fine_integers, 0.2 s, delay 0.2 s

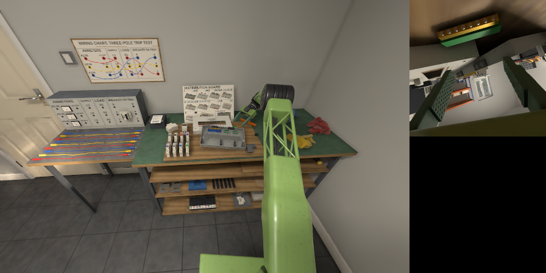R 976 0 81, -55 64 -54, -76 -65 1, 78. Base. Head 3 38. Camera 27 199 694, 78 4 -62, 6 -100 0
97611,-24,8098,-22221,10416,12284,7791,0,0,0,561,6709

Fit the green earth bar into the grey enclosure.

98035,-790,6221,-21879,10083,12625,7791,8,18,2,555,6708
